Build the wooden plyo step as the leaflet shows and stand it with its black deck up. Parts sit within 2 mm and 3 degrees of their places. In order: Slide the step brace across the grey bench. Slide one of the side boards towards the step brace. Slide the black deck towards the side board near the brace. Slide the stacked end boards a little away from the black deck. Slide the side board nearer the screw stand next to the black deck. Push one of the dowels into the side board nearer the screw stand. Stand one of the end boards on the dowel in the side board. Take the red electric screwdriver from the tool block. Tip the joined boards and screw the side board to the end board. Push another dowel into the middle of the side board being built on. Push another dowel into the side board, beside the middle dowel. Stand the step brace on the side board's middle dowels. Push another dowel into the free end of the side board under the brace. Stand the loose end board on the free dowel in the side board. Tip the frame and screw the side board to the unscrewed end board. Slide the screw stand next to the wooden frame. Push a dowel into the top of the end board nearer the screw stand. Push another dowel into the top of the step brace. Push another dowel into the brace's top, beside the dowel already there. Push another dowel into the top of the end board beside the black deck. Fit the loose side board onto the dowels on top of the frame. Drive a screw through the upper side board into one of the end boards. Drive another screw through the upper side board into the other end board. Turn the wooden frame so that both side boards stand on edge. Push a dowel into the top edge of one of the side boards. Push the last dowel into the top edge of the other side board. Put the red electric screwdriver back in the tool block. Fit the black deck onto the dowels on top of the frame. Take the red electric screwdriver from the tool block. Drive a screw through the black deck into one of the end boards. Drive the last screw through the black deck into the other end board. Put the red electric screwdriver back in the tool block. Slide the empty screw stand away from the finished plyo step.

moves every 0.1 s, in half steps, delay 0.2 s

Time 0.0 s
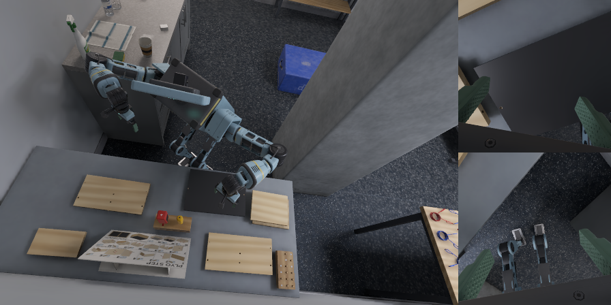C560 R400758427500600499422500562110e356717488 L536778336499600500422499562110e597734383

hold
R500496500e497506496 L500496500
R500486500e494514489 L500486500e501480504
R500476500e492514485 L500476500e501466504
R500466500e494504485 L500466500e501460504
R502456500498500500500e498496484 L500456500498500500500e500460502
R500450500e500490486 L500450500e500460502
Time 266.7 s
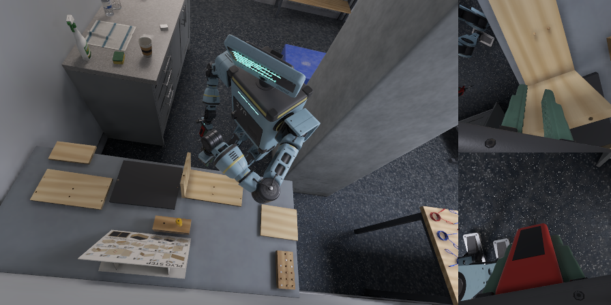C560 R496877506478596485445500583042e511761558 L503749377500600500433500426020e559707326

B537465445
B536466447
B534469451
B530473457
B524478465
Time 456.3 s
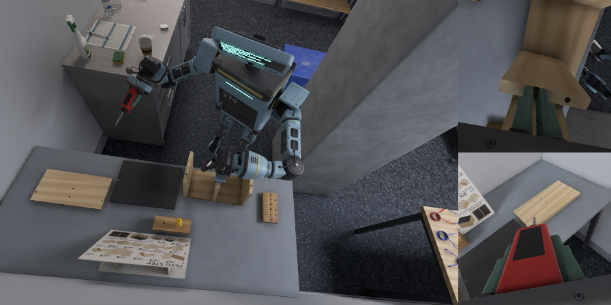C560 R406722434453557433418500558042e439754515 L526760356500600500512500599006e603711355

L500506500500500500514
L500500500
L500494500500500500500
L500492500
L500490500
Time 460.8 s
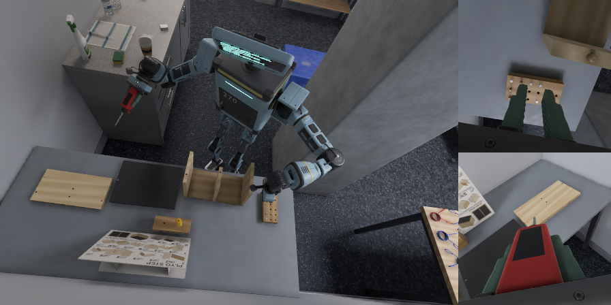C560 R406722433453557433418500558042e439754515 L586763335500600500512500599020e655708369

L567580480
L565584481
L560586483
L550588486
L541586490
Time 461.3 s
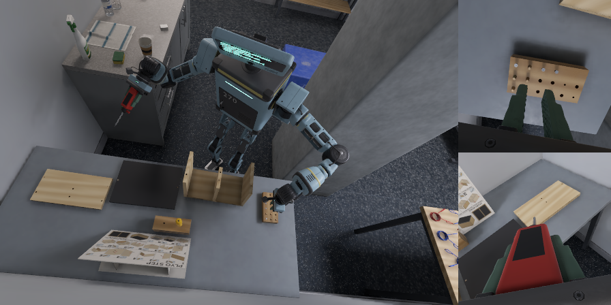C560 R406722433453557433418500558042e439754515 L604786329500600500511500599020e663710376

L525572493
L512550498500500500500
L502526499
hold
L500500500
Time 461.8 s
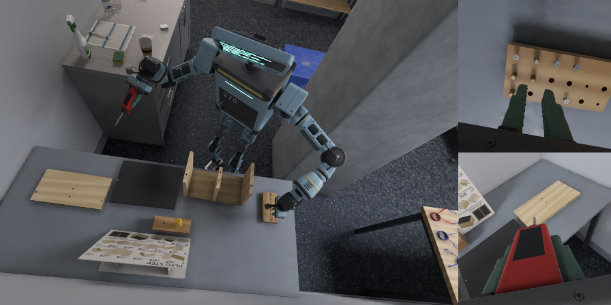C560 R406722433453557433418500558042e439754515 L610803328500600500511500599020e662714375

hold
L500502500
L499514498e490500491
L497528497
L494532496
L497532497500502500500
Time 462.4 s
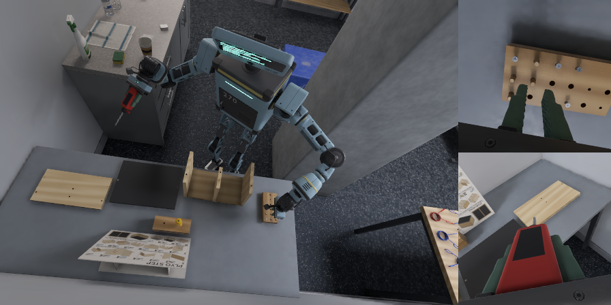C560 R406722433453557433418500558042e439754515 L610805327500600500511500599020e661714374

L500528500
L500522500
L500512500
hold
hold
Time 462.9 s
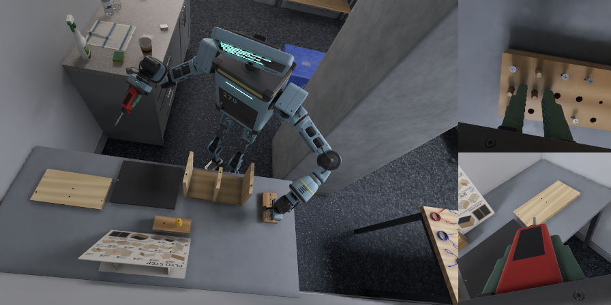C560 R406722433453557433418500558042e439754515 L609813327500600500512500599020e658718372

L502500499499500498480
hold
hold
hold
L500498500
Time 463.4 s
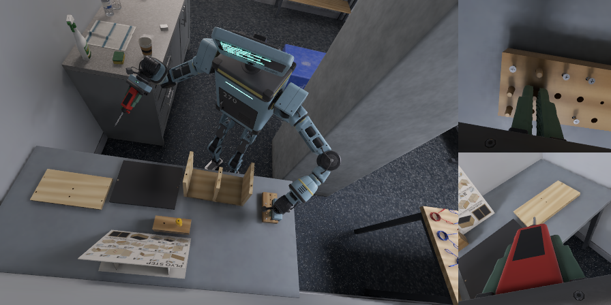C560 R406722433453557433418500558042e439754515 L610813327501600500512500599007e658718372

L500484500
L498466501
L497450503
L493438505
L476424511
L458414519
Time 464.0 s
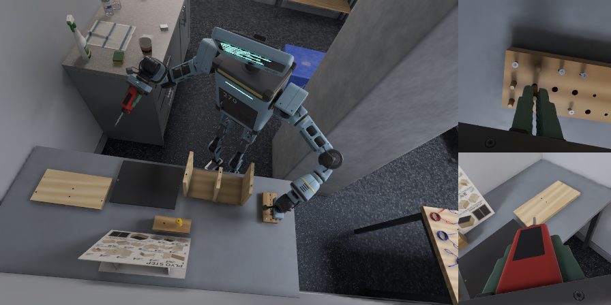C560 R406722433453557433418500558042e439754515 L609806327501600500512500599006e660715374

L451410524501498502500
L447412525
L442416527502500499500
L438418529
L436422529
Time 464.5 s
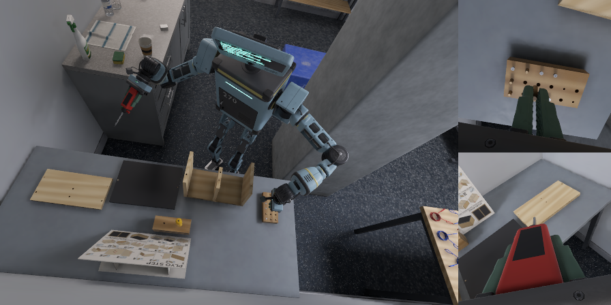C560 R406722433453557433418500558042e439754515 L597780333500600499511501599006e661710373

L433424532e465486472
L429428534
L426430535
L422436537
L420442537
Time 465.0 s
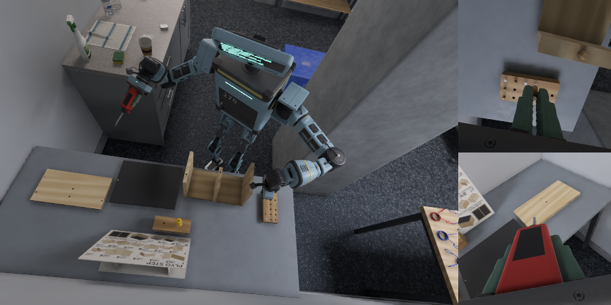C560 R406722433453557433418500558042e439754515 L578759342501600500512500599006e650707366

L417446540
L415452541498498501500
L411460542e414480473
L407468544
L407484544
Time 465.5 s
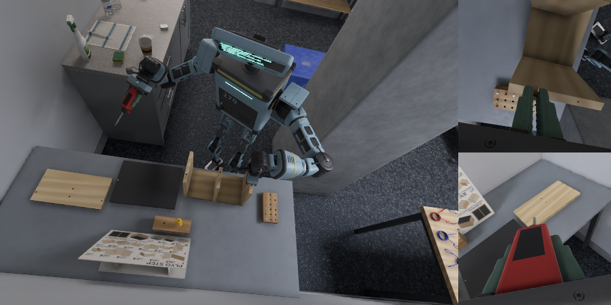C560 R406722433453557433418500558042e439754515 L556744353501600499511500599006e628704357

L407504544
L415524541
L429544534
L457550522e462518501
L484546508
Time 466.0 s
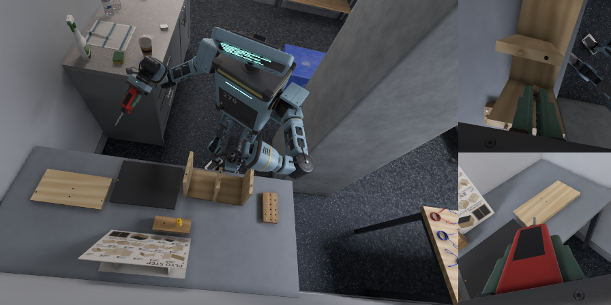C560 R406722433453557433418500558042e439754515 L531744365501600500511500599006e604705354

L498526501
hold
L500500500
hold
L500502500
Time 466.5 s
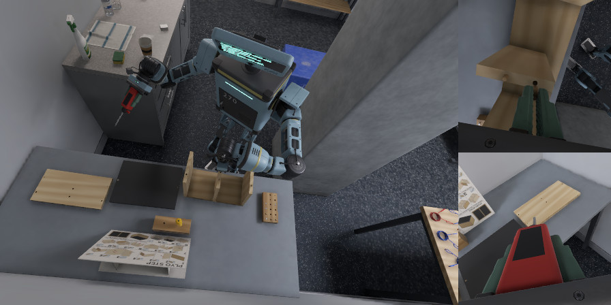C560 R406722433453557433418500558042e439754515 L527752367501600500511500599006e602707354

L503510501
L504516501
L504512501
hold
L500500500
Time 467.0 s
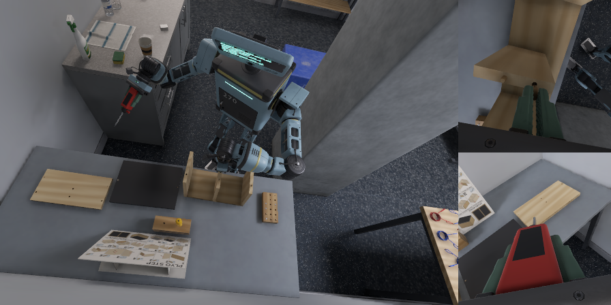C560 R406722433453557433418500558042e439754515 L527754367501600500511500599006e603708354

hold
hold
L500504500
L502508499
L502512499
L500514500
